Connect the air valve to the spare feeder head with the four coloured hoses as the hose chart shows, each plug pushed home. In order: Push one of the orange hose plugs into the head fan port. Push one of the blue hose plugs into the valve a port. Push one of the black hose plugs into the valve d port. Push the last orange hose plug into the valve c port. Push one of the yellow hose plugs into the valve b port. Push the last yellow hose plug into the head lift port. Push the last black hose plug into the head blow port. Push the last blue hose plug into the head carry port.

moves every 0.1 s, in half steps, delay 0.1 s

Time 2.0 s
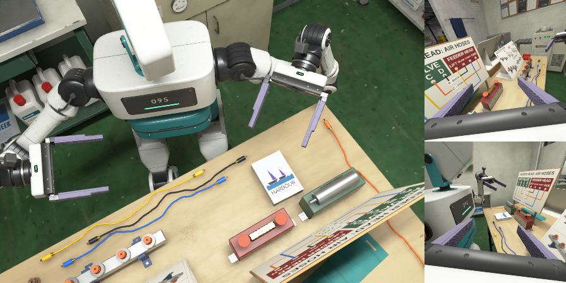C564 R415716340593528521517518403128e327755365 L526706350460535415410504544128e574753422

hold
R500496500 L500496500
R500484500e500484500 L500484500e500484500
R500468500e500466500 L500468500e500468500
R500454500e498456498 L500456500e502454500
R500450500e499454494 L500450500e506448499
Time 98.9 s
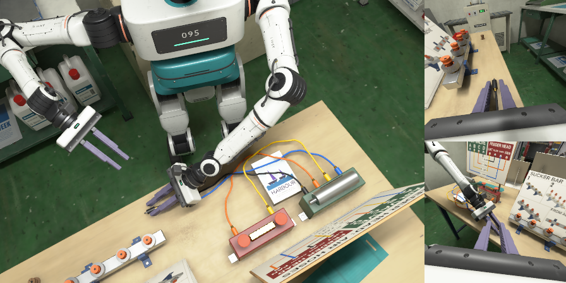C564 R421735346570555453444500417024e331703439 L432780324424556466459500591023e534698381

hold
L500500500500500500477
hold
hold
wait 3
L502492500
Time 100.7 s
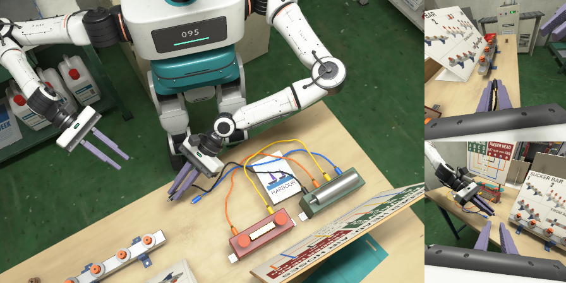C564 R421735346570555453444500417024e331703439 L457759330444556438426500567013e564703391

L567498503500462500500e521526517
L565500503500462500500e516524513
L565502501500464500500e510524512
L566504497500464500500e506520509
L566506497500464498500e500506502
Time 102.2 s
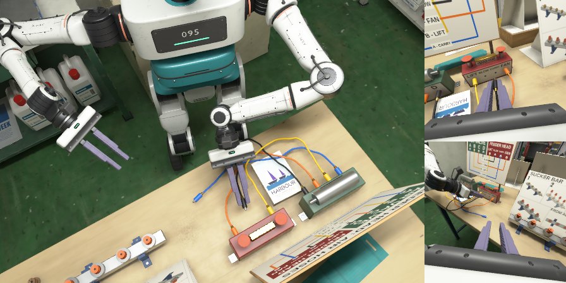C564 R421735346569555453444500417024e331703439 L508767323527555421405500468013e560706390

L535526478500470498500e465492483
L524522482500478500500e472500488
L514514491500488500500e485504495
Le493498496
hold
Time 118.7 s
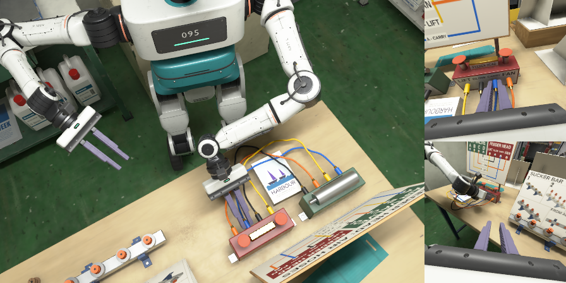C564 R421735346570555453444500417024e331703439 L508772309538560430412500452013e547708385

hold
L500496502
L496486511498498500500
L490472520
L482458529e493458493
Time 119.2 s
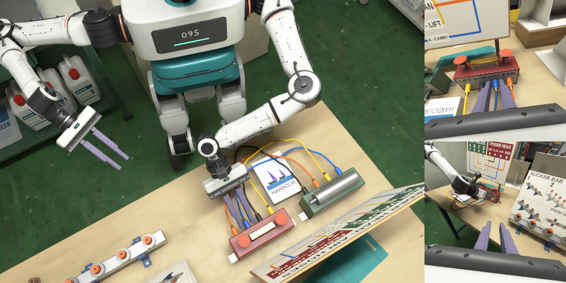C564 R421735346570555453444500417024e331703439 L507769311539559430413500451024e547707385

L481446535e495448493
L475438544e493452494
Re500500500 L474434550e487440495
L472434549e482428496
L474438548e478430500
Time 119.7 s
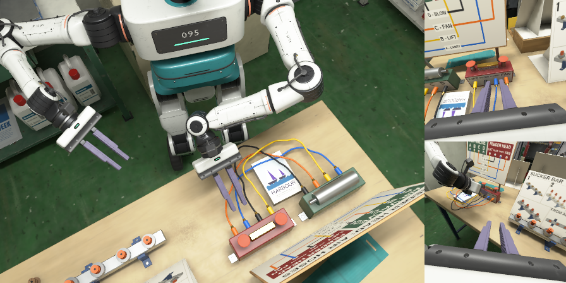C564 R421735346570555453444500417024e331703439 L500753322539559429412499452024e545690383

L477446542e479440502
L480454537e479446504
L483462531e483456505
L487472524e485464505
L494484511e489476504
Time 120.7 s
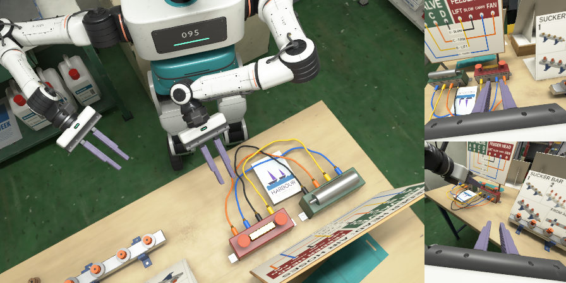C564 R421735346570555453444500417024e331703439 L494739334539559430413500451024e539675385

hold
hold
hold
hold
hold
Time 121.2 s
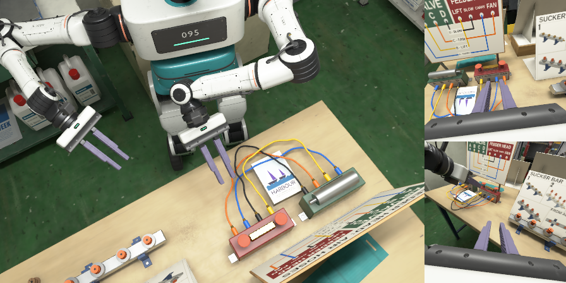C564 R421735346570555453444500417024e331703439 L494739334539559430413500451024e539675385

done
